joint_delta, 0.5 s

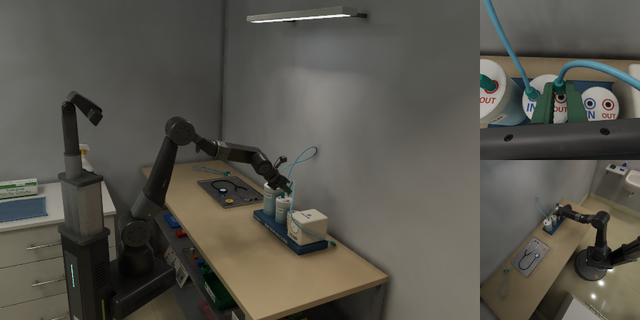R joints 30 32 71 16 31 -21, 637 -371 206, 69 -24 -68, -33 -94 0, 13. Torso joints 337. Base. Camera -789 -1113 833, 78 56 -29, 59 -81 4

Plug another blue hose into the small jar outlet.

R498508518501471492487 B500500500
